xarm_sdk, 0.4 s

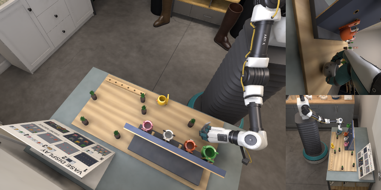R 472 -288 51, -55 -18 -82, 31 -95 0, 47, tips 15 12 125, 23 74 126, 7 74 126, -9 40 60, -21 40 55. Base. Camera 805 -565 914, -49 -11 -86, -20 98 -1
arm.set_servo_cartesian([471.9, -287.5, 51.0, 179.9, 35.4, 18.2])
arm.set_gripper_position(415)
arm.move_thumb(15.5, 12.0, 124.8)
arm.move_index(23.5, 74.1, 125.5)
arm.move_middle(6.6, 73.8, 125.7)
arm.move_ring(-9.4, 40.3, 60.2)
arm.move_little(-20.6, 39.6, 54.6)
base.move(0.0, 0.0, 0.0)

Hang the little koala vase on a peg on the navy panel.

arm.set_servo_cartesian([490.3, -308.1, 95.3, 185.5, 33.6, 36.2])
arm.set_gripper_position(284)
arm.move_thumb(15.5, 25.0, 122.8)
arm.move_index(22.7, 67.7, 124.6)
arm.move_middle(6.4, 67.6, 124.2)
arm.move_ring(-10.4, 40.3, 57.2)
arm.move_little(-20.6, 39.6, 52.6)
base.move(0.0, 0.1, 0.0)
